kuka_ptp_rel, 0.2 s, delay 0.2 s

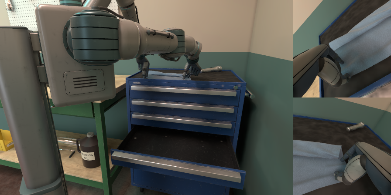R joints 88 -17 80 24 -63 -49 42, 680 220 403, -14 40 -91, 96 29 -2, 16, tips 16 23 122, 15 72 123, 6 36 87, -9 32 78, -18 32 70. L joints 150 -11 -25 123 45 -3 -8, 482 384 403, -2 -2 -100, -69 -73 2, 16, tips 15 -23 122, 15 -72 123, 7 -36 86, -9 -32 78, -18 -32 70. Torso joints 833. Camera -15 -597 606, 43 85 -30, 89 -46 -2

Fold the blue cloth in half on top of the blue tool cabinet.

R: PTP_REL {A1 -0.18, A2 -0.62, A3 0.31, A4 -1.20, A5 0.27, A6 -0.22, A7 -0.73}
R: GRIP(16.5)
L: PTP_REL {A1 0.07, A2 0.02, A3 -0.02, A4 0.05, A5 -0.02, A6 0.00, A7 -0.03}
